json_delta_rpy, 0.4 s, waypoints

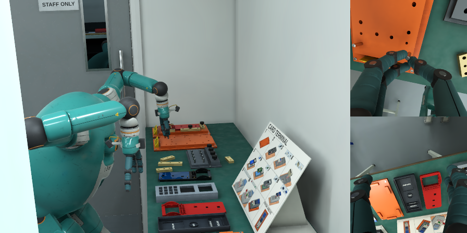R 325 -368 171, 0 1 -100, 0 100 1, 126, tips 0 -75 146, 12 74 147, -12 74 147. L 327 408 86, 8 11 -99, 33 -94 -8, 0, tips 0 7 145, 12 -10 147, -12 -4 145. Base. Camera 640 -1674 720, -12 96 -25, 99 12 -4

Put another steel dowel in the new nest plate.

{"right": {"position": {"x": 0.3, "y": 0.0, "z": -0.3}, "rotation": {"roll": -0.1, "pitch": 0.0, "yaw": 0.0}}, "left": {"position": {"x": -16.1, "y": 9.9, "z": -23.2}, "rotation": {"roll": 0.5, "pitch": 0.1, "yaw": 1.8}, "thumb": {"thumb_x": 0.0, "thumb_y": -7.7, "thumb_z": -3.5}, "index": {"index_x": 0.0, "index_y": 9.6, "index_z": -3.8}, "middle": {"middle_x": 0.0, "middle_y": 1.6, "middle_z": -0.8}}, "base": {"forward": 0.0, "left": -0.1, "turn_left": 0.0}}
